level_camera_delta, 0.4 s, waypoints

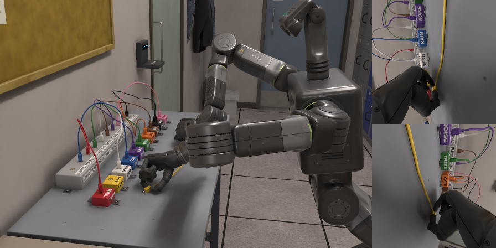R 11 552 1418, 9 67 74, -99 0 13, 1, tips 18 34 106, 19 57 108, 6 43 71, -10 40 63, -21 39 57. L -113 552 1017, -48 67 -57, 77 0 -64, 1, tips 18 -34 106, 18 -57 108, 6 -44 71, -10 -40 63, -21 -39 56. Base. Camera 1376, 0 32 95, 100 -1 0

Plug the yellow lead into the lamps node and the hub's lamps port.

R497488496490504505499t503521487i505479485m500500495r500501496l500501497 L497463501511496496499t502479488i504521485m500500496r500500496l500500497 B499500500
